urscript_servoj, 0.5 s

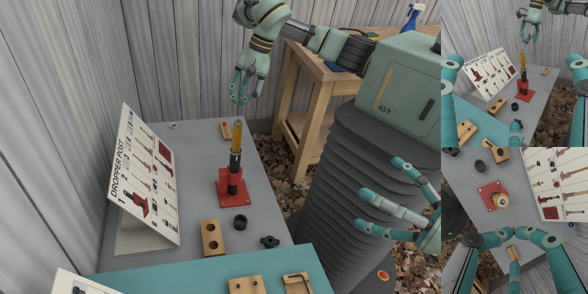R joints 111 62 -85 127 -128 122 -81, 425 -305 363, 30 -7 -95, 21 -97 13, 39, tips 0 -10 146, 8 5 146, -55 32 147. L joints 31 32 2 117 -97 92 -127, 437 130 385, 13 -99 -7, -91 -15 39, 142, tips 0 82 147, 71 -41 147, -71 -41 147. Torso joints 341. Base. Camera 885 240 799, -45 -61 -66, -82 57 3
servoj([1.9414, 1.0907, -1.4886, 2.2203, -2.2313, 2.1361, -1.4218]) # right
rq_move(184) # right
set_thumb([0.000, -0.010, 0.146]) # right
set_index([0.008, 0.005, 0.146]) # right
set_middle([-0.055, 0.032, 0.147]) # right
servoj([0.5361, 0.5499, 0.0358, 2.0429, -1.6866, 1.6052, -2.2169]) # left
rq_move(0) # left
set_thumb([0.000, 0.082, 0.147]) # left
set_index([0.071, -0.041, 0.147]) # left
set_middle([-0.071, -0.041, 0.147]) # left
set_torso([0.341])
set_base([0.000, 0.000, 0.0000])

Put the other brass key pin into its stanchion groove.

servoj([1.8430, 0.8304, -1.5878, 1.8798, -2.0611, 2.0921, -1.8277]) # right
rq_move(191) # right
set_thumb([0.000, -0.008, 0.145]) # right
set_index([0.006, 0.002, 0.145]) # right
set_middle([-0.054, 0.032, 0.147]) # right
servoj([0.5356, 0.5499, 0.0370, 2.0476, -1.6871, 1.6047, -2.2134]) # left
set_base([0.000, 0.000, -0.0001])
